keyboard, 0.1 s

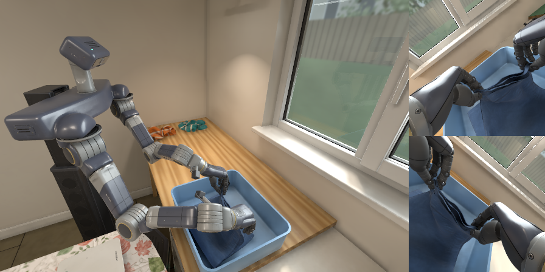R 125 598 454, 13 97 18, 82 -21 54, 0, tips 16 35 125, 22 52 126, 6 50 125, -12 47 122, -28 49 109. L 75 574 597, 23 97 -9, -96 21 -21, 0, tips 14 -39 125, 24 -51 126, 7 -52 127, -12 -47 121, -28 -49 109. Base. Camera 1542, 0 46 89, 100 0 0

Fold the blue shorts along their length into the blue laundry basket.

R> d5 f4 w2 k1 j1 x1 L> d6 f5 w3
